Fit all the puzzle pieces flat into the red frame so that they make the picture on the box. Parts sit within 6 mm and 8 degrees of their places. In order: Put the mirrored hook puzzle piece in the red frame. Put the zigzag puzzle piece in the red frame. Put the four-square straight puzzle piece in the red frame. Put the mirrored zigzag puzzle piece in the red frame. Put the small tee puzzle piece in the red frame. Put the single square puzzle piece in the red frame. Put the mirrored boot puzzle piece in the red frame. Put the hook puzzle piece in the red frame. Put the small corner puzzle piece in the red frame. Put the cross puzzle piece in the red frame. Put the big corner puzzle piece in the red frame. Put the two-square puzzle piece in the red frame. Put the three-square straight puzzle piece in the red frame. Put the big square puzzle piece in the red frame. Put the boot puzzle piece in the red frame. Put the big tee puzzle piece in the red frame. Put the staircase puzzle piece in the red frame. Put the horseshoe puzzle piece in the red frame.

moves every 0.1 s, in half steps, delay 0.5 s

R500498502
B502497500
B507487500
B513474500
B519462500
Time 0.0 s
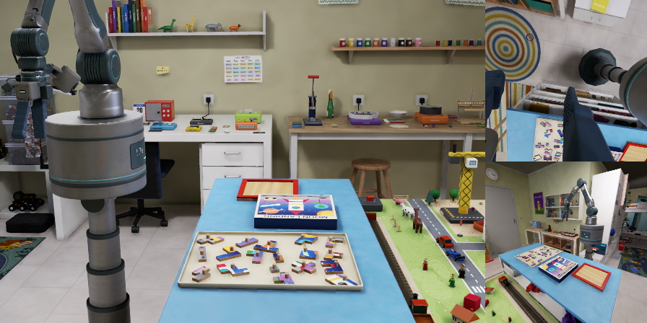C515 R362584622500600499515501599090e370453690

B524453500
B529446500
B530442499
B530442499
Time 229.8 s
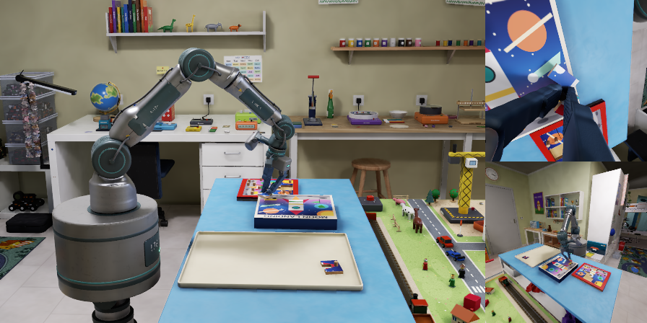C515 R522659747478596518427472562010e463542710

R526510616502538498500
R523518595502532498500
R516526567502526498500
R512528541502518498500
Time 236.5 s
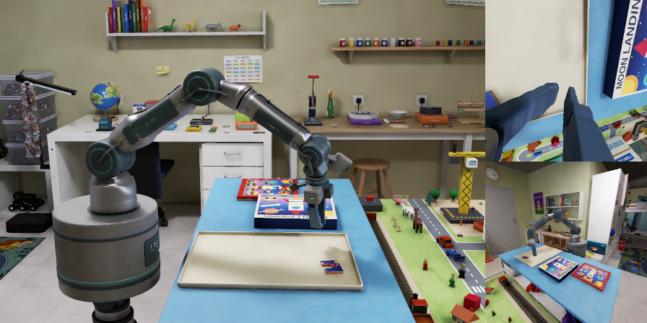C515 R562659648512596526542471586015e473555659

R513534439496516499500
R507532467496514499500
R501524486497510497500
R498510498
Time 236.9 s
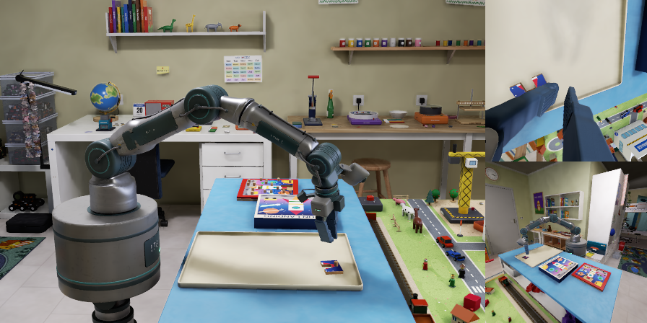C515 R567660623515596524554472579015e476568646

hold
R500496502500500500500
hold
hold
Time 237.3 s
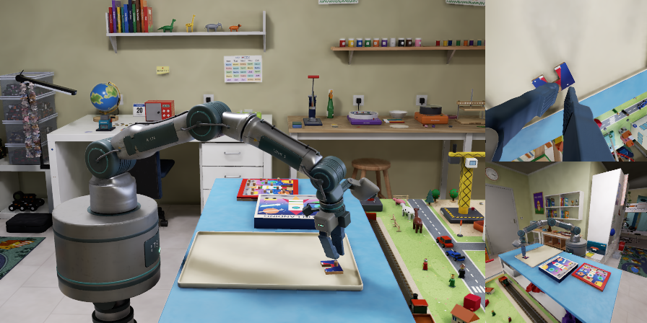C515 R569667614517596521561473574015e477576642

R497498503
R497502503
R497508503
R495514503
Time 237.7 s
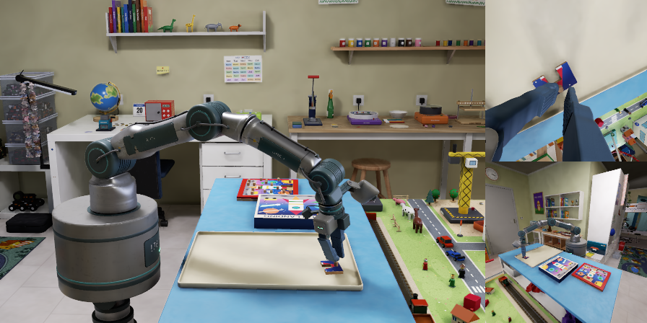C515 R569667613518596521562473574015e477576642

R495518503
R498516502
R498512502
R498508502
R498504502
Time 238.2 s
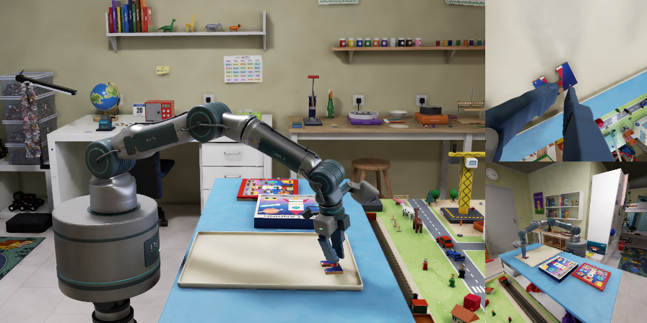C515 R569669614518596521562473574015e478576642

R498502502
hold
hold
R498498502500500500494
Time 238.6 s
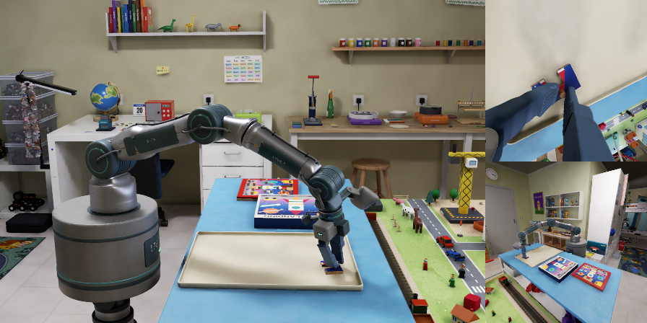C515 R569673614518596521562473574015e478578641

hold
hold
hold
hold
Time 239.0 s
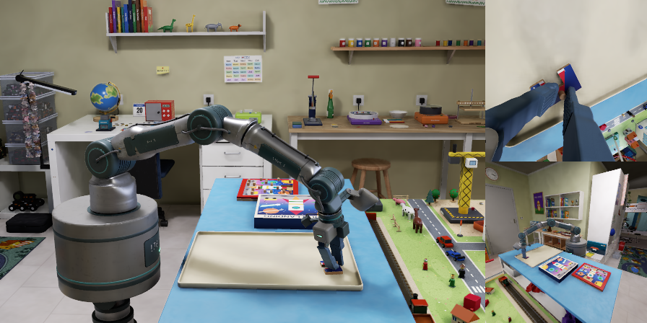C515 R569673613518596521562472574015e478578641

hold
R497494503
R497486503
R500474502
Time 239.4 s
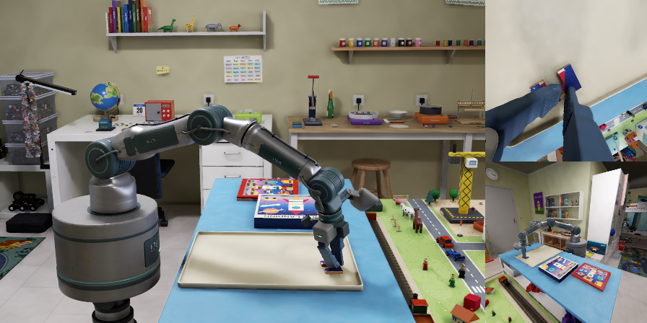C515 R569673613518596521562472574010e478578641

R499462504
R497452514
R494448527500502500500
R492450556
R488458583500502500500
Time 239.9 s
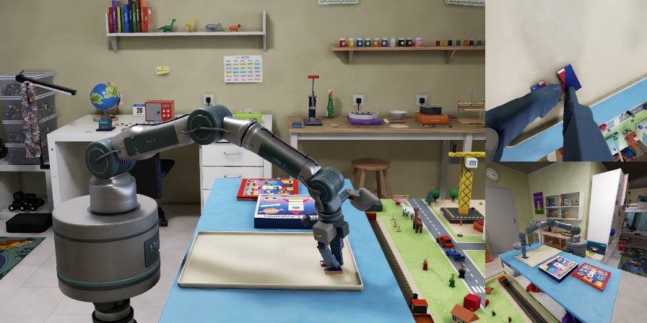C515 R569672614518596521562472574010e478577641

R486470614500502500500
R485484628
R483494636500504502500
R483496636
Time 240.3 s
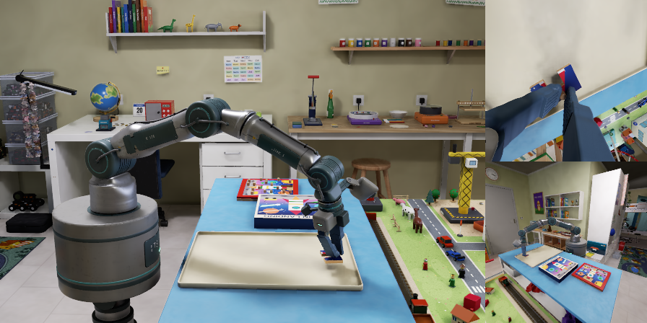C515 R569663617518596521562472573010e476569645

R483496636500504500500
R483496636
R483496636502502500500
R483496636502502500500
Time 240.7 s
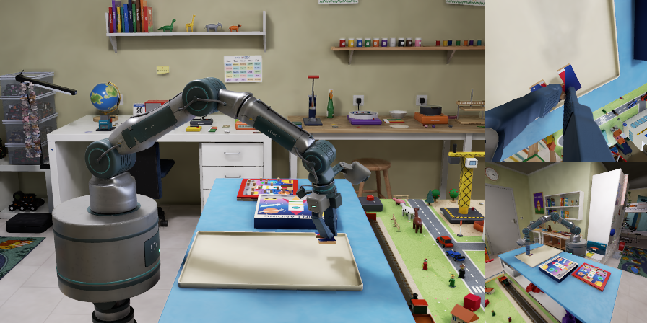C515 R566659639518596521563472572010e473555658

R483498636502504500500
R483498636
R484496634500502498500
R484496634500502498500
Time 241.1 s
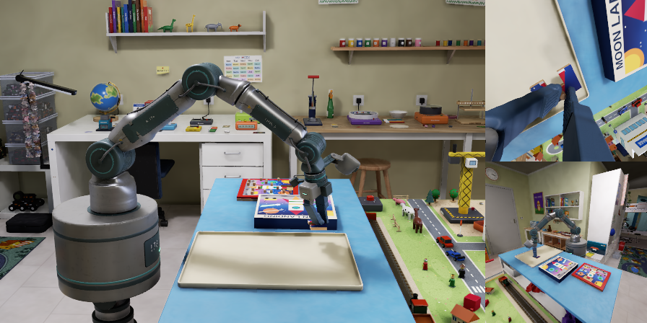C515 R563659666519596520565473571010e470547671

R484496634502504500500
R486496634502504500500
R484498632
R484498634502502498500
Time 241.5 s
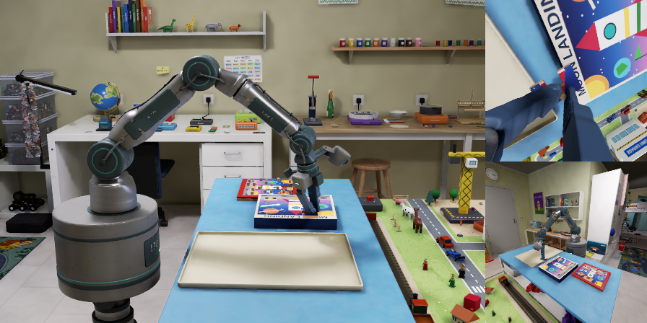C515 R560659694519596520567473569010e468543685

R484496632502502498500
R484496634502504498500
R484498632
R484498634500502500500
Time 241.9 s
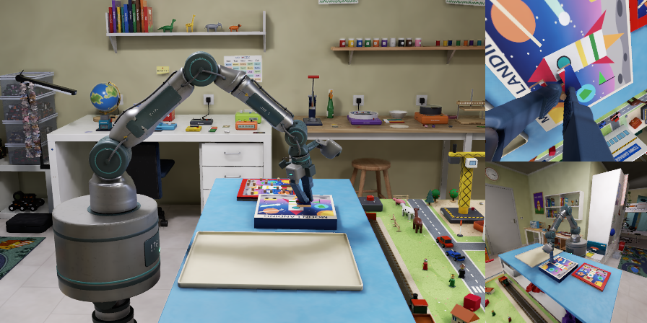C515 R557659721520596520569472567010e467543698

R484496632500502500500
R484496632502504498500
R484498632
R485500628502502498500
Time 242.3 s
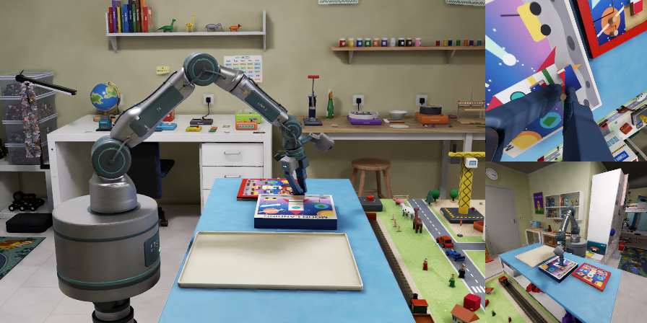C515 R554659748520596520570472565010e465545712

R486506614502502500500
R488514594502502500500
R491524563502502498500
R494528540
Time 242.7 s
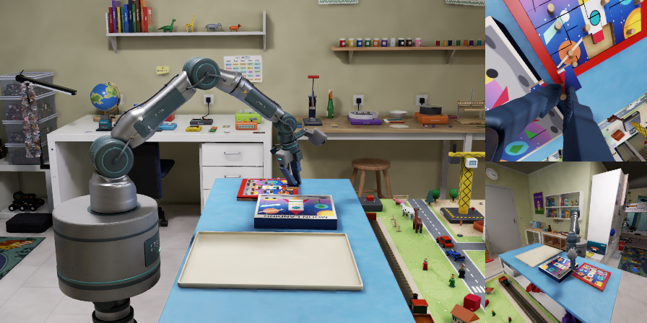C515 R551659775521596519572472564010e464551726

R496528518
R499522506
R497514497
R497504497
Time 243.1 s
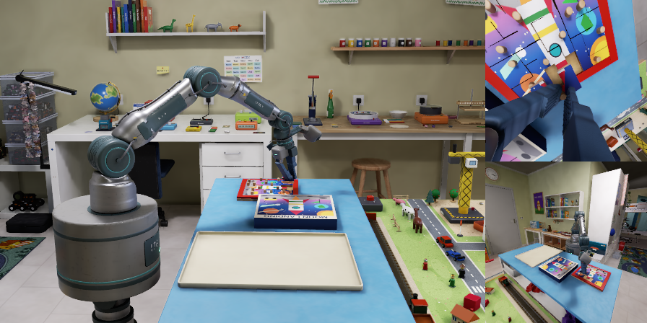C515 R548661798521596519573472563010e464560736

hold
hold
hold
R498500498
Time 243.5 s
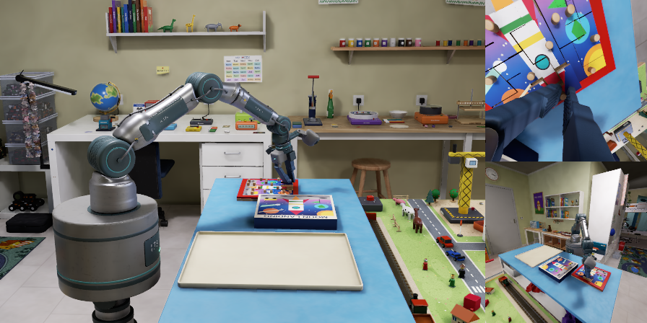C515 R548667801521596520573471562010e465563738

R501504496
R501506496
R500502498
R498502500
R496504499
R497508497
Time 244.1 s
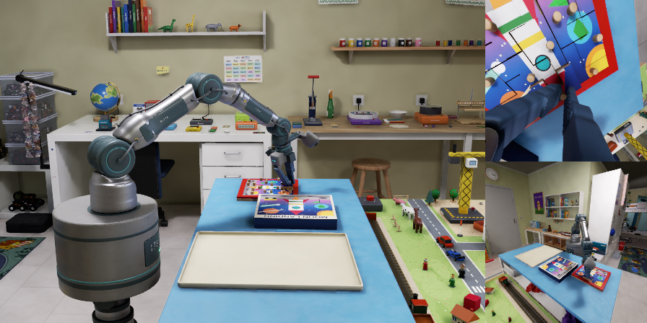C515 R548668801522596520573471562010e465563738

R497508497
R498506498500502500500
R498502498
hold
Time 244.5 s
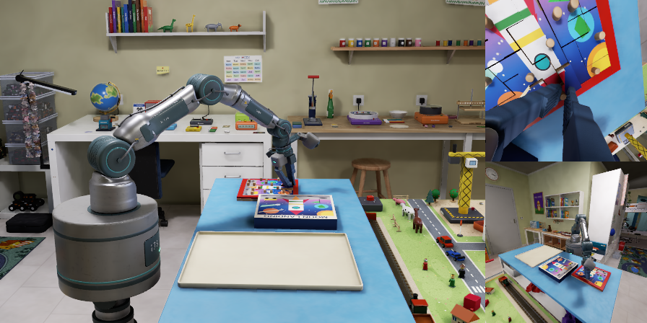C515 R548669801522596520573471562010e466564739

hold
R498498498500500500505
hold
hold
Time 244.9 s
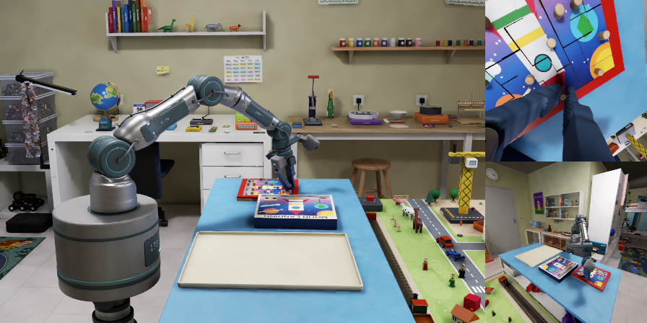C515 R548672801522596520573471562010e466565739

hold
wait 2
R498494500
R498488500
R498476500
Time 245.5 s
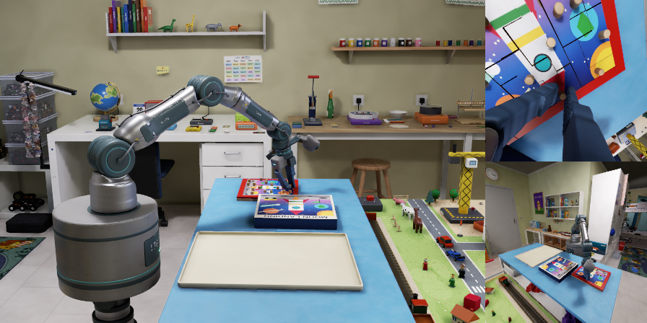C515 R548672801522596519573471562015e466565739

R496464499
R495450497
R488438491500500498535
R474424480
R456416468500500500500
R442418457
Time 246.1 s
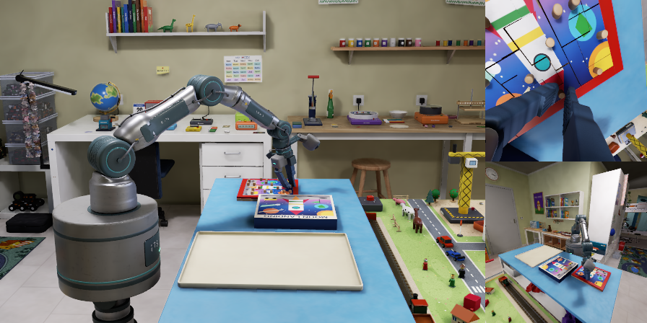C515 R548669801522596519573471562015e465563738

R433428451
R436442454
R445454460
R459470471
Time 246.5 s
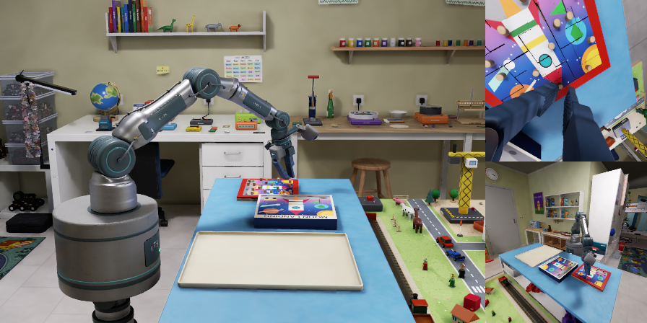C515 R545657799523595520573470562031e459552734

R472480480
R484490490
hold
R498498498
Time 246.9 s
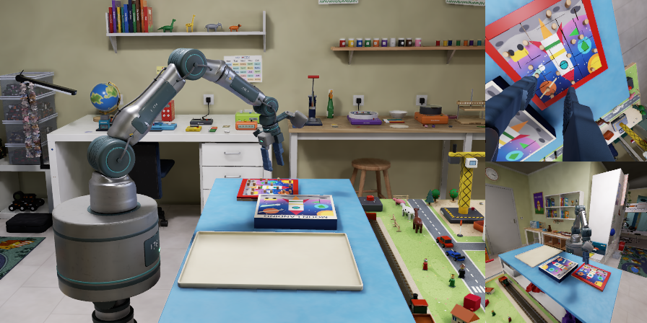C515 R533643790523595520573470562050e449537726

hold
hold
hold
hold
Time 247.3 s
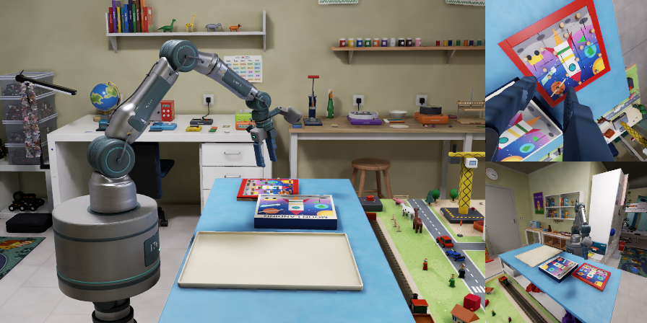C515 R528640786522596520573470562050e446534724

hold
hold
hold
hold
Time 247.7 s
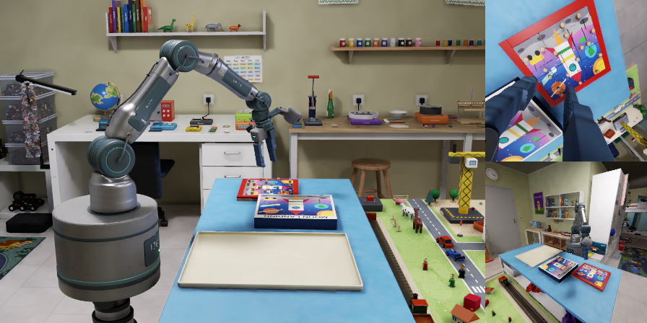C515 R528641786522596519573471562050e446534724

hold
hold
hold
hold
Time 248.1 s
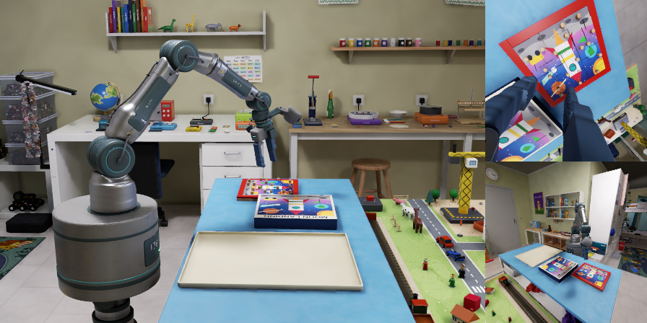C515 R528641786522596519573471562050e446534724

hold
hold
hold
hold
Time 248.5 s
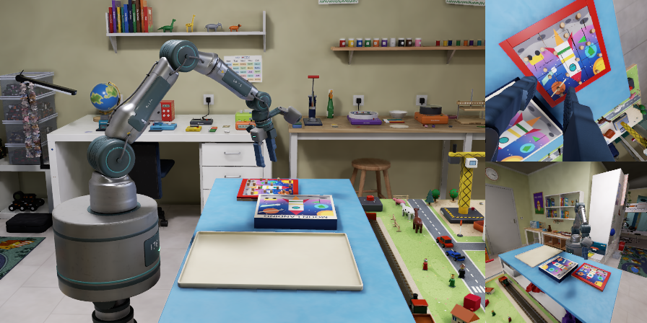C515 R528641786522596519573471562050e446534724

done
